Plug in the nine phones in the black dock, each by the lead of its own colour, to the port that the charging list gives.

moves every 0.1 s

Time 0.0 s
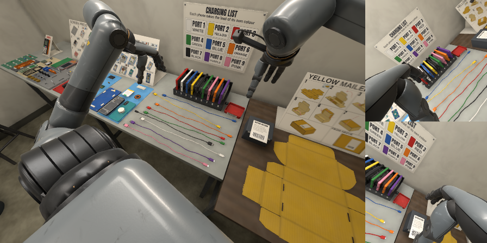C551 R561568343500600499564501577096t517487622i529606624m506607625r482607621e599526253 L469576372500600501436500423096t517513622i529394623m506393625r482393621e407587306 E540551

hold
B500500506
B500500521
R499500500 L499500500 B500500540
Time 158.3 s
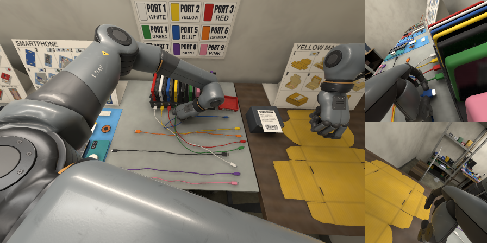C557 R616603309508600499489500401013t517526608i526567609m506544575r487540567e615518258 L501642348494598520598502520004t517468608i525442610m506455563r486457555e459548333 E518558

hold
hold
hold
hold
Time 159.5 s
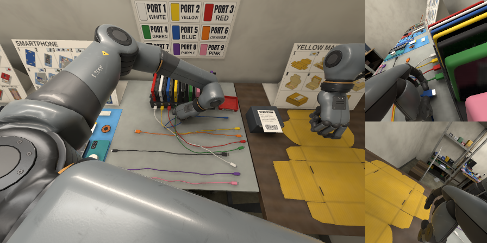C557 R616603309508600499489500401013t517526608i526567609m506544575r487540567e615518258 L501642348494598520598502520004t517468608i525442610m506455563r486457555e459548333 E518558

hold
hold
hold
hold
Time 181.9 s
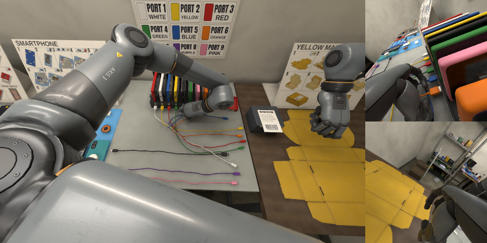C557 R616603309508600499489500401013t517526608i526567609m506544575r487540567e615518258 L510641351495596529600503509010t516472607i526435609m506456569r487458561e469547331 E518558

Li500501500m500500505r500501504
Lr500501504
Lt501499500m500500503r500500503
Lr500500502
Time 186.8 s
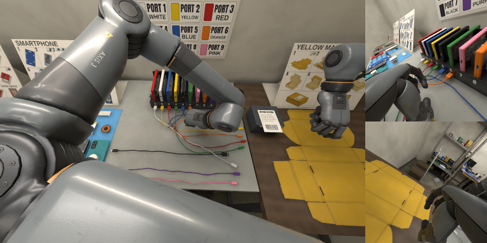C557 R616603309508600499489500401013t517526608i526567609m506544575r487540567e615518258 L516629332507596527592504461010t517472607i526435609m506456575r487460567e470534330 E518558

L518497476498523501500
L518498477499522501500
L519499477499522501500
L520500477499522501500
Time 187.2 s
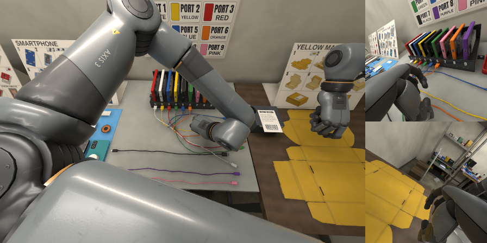C557 R616603309508600499489500401013t517526608i526567609m506544575r487540567e615518258 L524629322514597521574504432010t517472607i526435609m506456575r487460567e477531327 E518558

L520500478499522501500
L520500478498522501500
L520501478498522501500
L520503479499522501500
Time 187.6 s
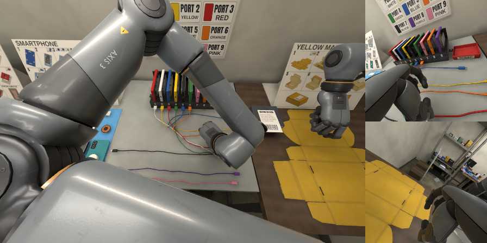C557 R616603309508600499489500401013t517526608i526567609m506544575r487540567e615518258 L533629312518597514547504412010t517472607i526435609m506456575r487460567e483529324 E518558

L519506479499521501500
L518511480499516500500
L516514483499510500500
L511516489500505500500
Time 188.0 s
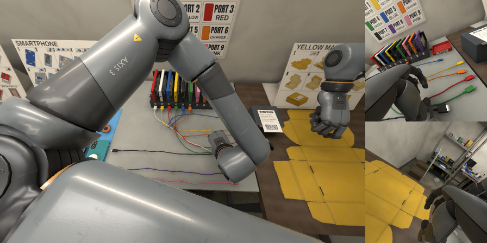C557 R616603309508600499489500401013t517526608i526567609m506544575r487540567e615518258 L541633303520598508524503403010t517472607i526435609m506456575r487460567e490531321 E518558

L506516493
L502512497
L500508499
hold
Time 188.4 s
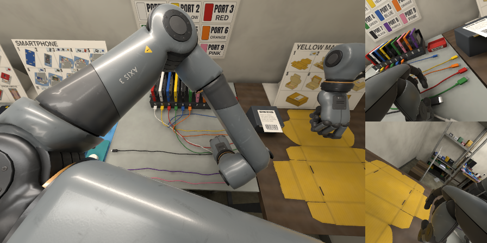C557 R616603309508600499489500401013t517526608i526567609m506544575r487540567e615518258 L542639301520598508523503403010t517472607i526435609m506456575r487460567e493535319 E518558

hold
hold
L503500498499501500500
L508501496498501500500
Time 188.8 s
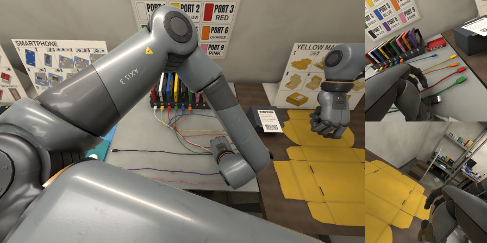C557 R616603309508600499489500401013t517526608i526567609m506544575r487540567e615518258 L543639300520598507522502403010t517472607i526435609m506456575r487460567e494536319 E518558

L514503493496501500500
L519505491496502500500
L519508491497502500500
L515511493
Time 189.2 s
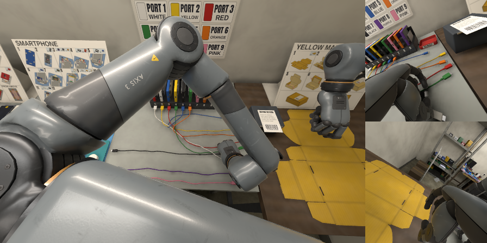C557 R616603309508600499489500401013t517526608i526567609m506544575r487540567e615518258 L551642297520598502520498402010t517472607i526435609m506456575r487460567e496539317 E518558

L508510496
L502507499
L498504502
L495504504
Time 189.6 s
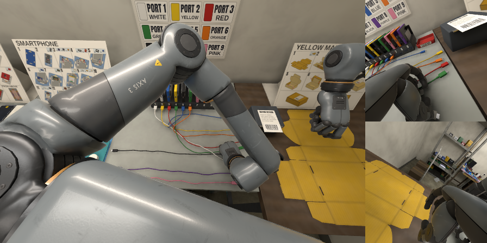C557 R616603309509600499489500401013t517526608i526567609m506544575r487540567e615518259 L552644297521598501520497402010t518472607i526435609m506456575r487460567e498541317 E518558

L492504505500500500500
L489503505
L487503504t498501502
L487502503t498501502
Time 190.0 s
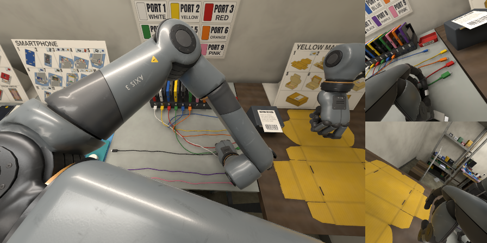C557 R616603309508600499489500401013t517526608i526567609m506544575r487540567e615518258 L549644298521598501520497402010t517473608i526436608m506456575r487460567e495540318 E518558

L488502502504500500500t499501501
L490502502506500500500t499500500i500499502
L492502501505500500500
L494502501t499500500
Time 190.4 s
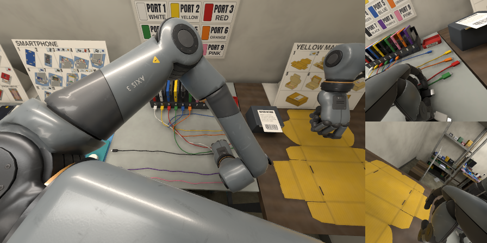C557 R616603309508600499489500401013t517526608i526567609m506544575r487540567e614518258 L545644299521597507520503402010t518472608i526435609m506456575r487460567e496540318 E518558

hold
hold
Lt500498500i500503500
Lt500495500i500505500
Li500505500
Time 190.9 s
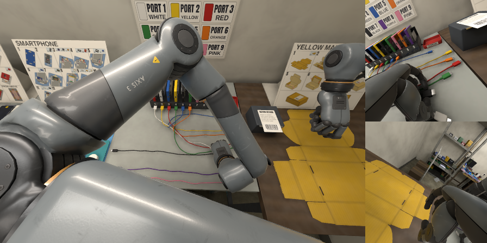C557 R616603309508600499489500401013t517526608i526567609m506544575r487540567e615518258 L544644299521597507520503402008t518471608i525437609m506456575r487460567e496540318 E518558

Li500505500
Li500505500
Lt500503500i500501500
Lt500498498i500505497m500500498r500500499
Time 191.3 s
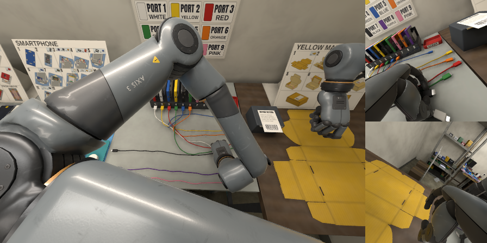C557 R616603309508600499489500401013t517526608i526567609m506544575r487540567e615518258 L544644299521597508520503402005t518469608i525440610m506456575r487460567e496539318 E518558

Lt500493496i499509495m500500497r500500497
Lt501489496i499511495m500500497
Lm500500497r500500497
Lm500500497r500500497
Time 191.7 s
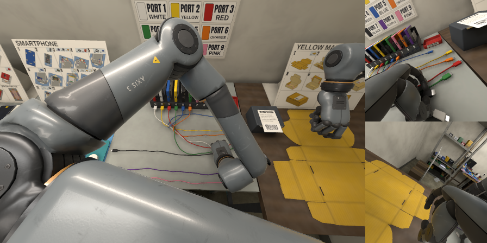C557 R616603309508600499489500401013t517526608i526567609m506544575r487540567e615518258 L544644299521597508520503402003t517469607i525442609m506456572r487460564e496540318 E518558

Lm500500497r500500497
Lt501489496i499511495m500500497r500500497
Lt502487494i499513493m500500497r500500497
L499499500t503482491i499517489m500500497
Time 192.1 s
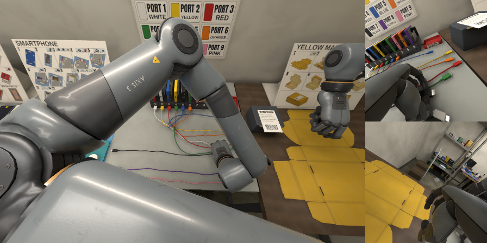C557 R616603309508600499489500401013t517526608i526567609m506544575r487540567e615518258 L544644299521597508520503402003t517469607i525442609m506456568r487460560e496539318 E518558

L499495501500499500500t503481491i499518489m500500497r500499498
L497489506500496500500m500500497
L495485511500493500500t503480490m500499498r500499499
L493485516500486501500i499519488m500499498r500499499
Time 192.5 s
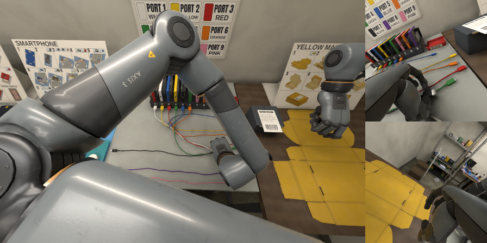C557 R616603309508600499489500401013t517526608i526567609m506544575r487540567e615518258 L543640302521597509526503403003t517468608i525442609m506456564r487459558e494537319 E518558

L491487519500479501500
L491489521500476500500
L491491523500475500500
L490493523500475501500
